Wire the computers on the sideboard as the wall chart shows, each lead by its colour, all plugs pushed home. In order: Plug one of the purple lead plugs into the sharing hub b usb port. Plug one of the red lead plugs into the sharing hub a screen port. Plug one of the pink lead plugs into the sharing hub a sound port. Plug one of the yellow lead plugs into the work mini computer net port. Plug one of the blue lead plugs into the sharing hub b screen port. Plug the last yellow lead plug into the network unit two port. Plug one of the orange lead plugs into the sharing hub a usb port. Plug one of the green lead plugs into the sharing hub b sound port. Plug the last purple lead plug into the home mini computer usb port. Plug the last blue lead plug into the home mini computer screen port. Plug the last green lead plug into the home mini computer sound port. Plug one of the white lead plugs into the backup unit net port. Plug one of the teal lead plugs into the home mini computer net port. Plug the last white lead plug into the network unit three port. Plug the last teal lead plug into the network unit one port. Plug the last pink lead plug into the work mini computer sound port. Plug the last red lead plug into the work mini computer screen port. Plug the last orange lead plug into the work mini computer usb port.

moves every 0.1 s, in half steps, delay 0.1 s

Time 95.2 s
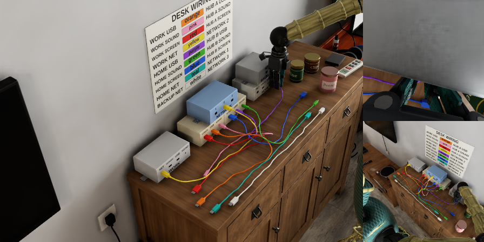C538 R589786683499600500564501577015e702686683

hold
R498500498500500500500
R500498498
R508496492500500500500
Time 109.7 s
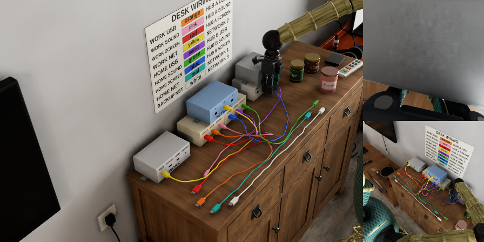C538 R581785675500600499565501576029e692682682

R502490498
R505480495
R516468488500502498500
R526460480500508498500e533486492
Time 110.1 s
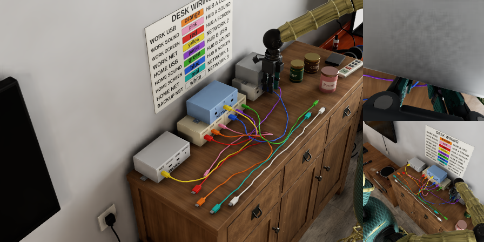C538 R582783675500600499565501576029e693681681

R541466472500522500500e547486491
R555476469500538500500e557482489
R561486470500552500500e557480487
R561496472498562498500e554480486
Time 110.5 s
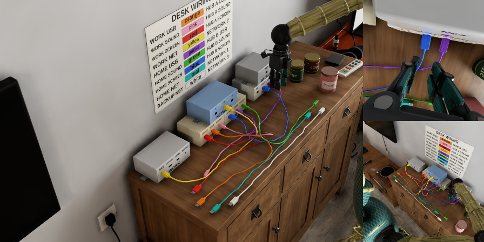C538 R591776670500600499576501565029e703678679

R562500474498568498500e552482484
R562502476500568498521e552484484
R562500476500568498500e551484482
R560500474500568498500e551484480
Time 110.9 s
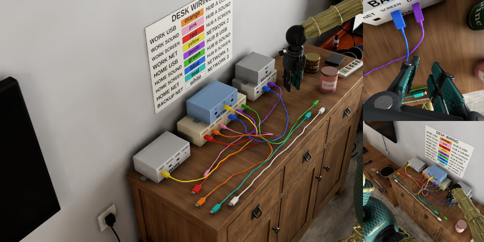C538 R604776664500600498598501521034e715674675

R560500474499568496500e551486480
R560502476499568496500e551486480
R557500479500562498500
R551500480500556498500
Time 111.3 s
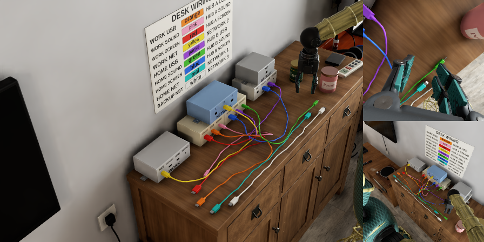C538 R618777659500600498595499470050e727671671

R537500483500540498500
R522500489500524498500e519498492
R509500496500512498500
hold
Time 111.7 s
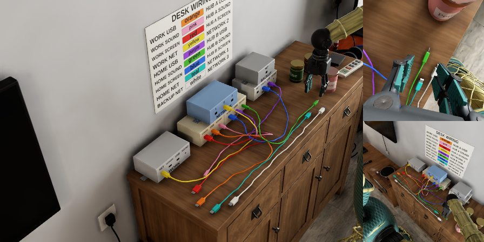C538 R626777655500600498581499442050e735669667

hold
hold
R499514496500502500473
R497530495500504500500
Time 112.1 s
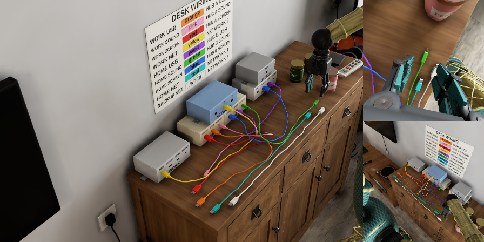C538 R626777655501600498580498440050e735669667

R494548491502506500500e470502511
R494556491502506502500e464504512
R496550493502504502500e470504513
R499538494e476506512
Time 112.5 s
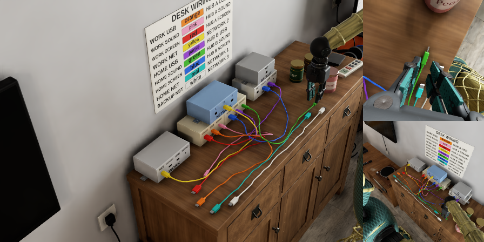C538 R625786654501600498578498437023e728669669

R499528496500502500500e485506507
R500516500e493504504
R500506500e498502502
Re500502502
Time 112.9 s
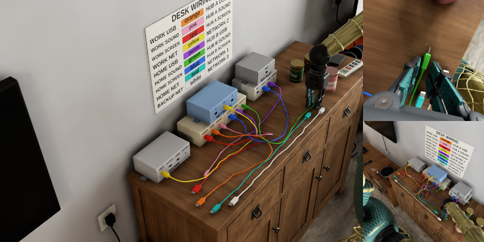C538 R625793653501600499577499436023e724670671

R500500498
R500500498500500500477
hold
hold
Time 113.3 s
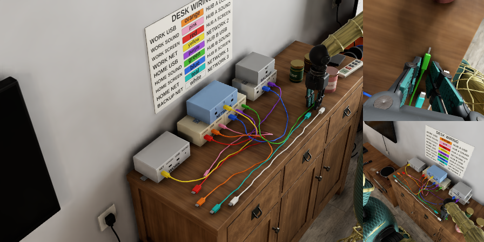C538 R625793653501600499577499436017e724670671

hold
hold
hold
R500488500
R500476500
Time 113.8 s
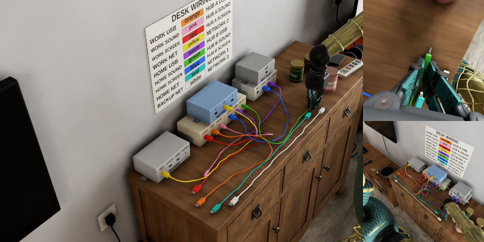C538 R625793653501600499577499436010e724670671

R498456502500496500500e522492489
R495440507500490500500e528494487
R489440517500476498500e523502495
R481454527500460498500
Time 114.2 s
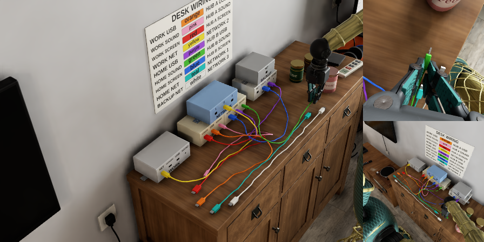C538 R625784654500600499579499439010e729669669

R474476539500446500500
R470492548498434500500e491530523
R470500550500428500500e486536528
R468502550500428502500e483532524
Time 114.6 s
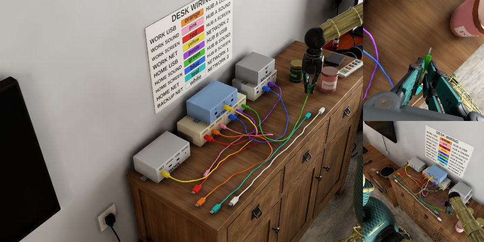C538 R620778662501600498596498474010e730673671

R468500548500428502500e483528522
R468500548500428502500e482528520
R470500550500428502500e480526519
R470502550498428500500e480526519
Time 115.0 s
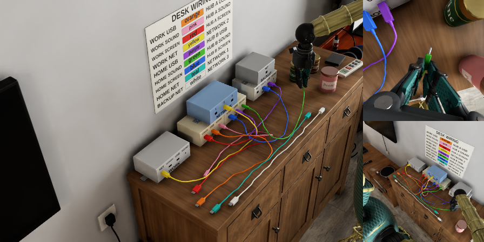C538 R613778673501600498596500528010e726679677

R469508546498434500500e475524518
R469516542500444502500e469520515
R469524536500462502500e468516513
R472528529500478502500e466514512
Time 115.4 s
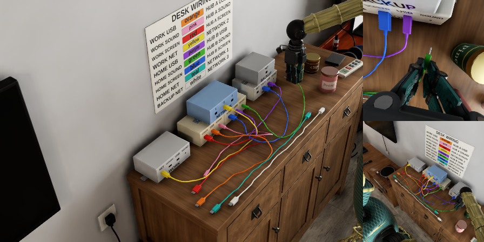C538 R607780684501600497571501570010e720684681

R478526519500490502500e476512510
R486516511
R495506503
hold
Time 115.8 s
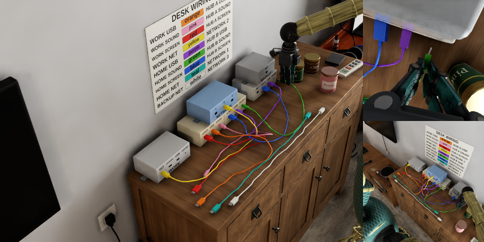C538 R602785689501600497564502577010e714687683

hold
R490500500502500500500
R480500502504502501500
R480500502
